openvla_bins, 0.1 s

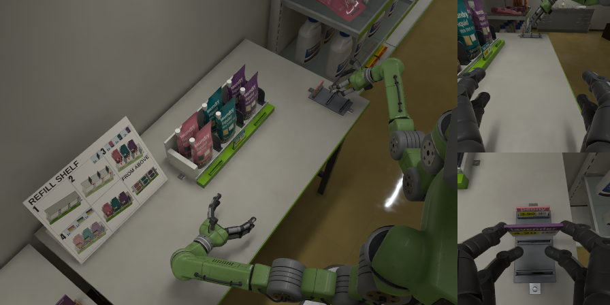R 448 -275 1742, -53 9 84, 60 -66 45, 65, tips 18 -40 146, 18 41 147, -18 23 145, -18 -23 145. L 19 195 1413, 59 -53 61, 80 50 -34, 124, tips 18 70 146, 18 -70 146, -18 -70 146, -18 70 147. Base. Camera 2195, 0 -56 -83

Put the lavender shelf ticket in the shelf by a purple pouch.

123 130 127 128 128 128 101 128 126 128 128 131 128 128 131 129 128 126 128 128 128 128 128 128 128 250 128 128 128 128 128 128 128 128 128 128 128 128 128 128 128
